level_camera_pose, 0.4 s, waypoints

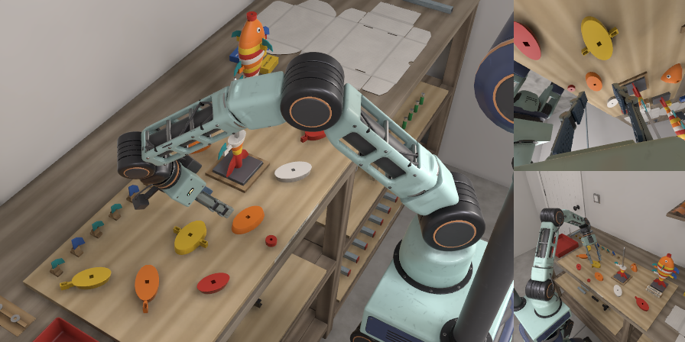R -93 997 926, 43 82 38, -66 0 75, 60. Base. Camera 1121, 0 70 71, 100 0 0
R477749481543582538434500575060 B500500500

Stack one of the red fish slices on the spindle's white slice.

R475764445567567532457500590061
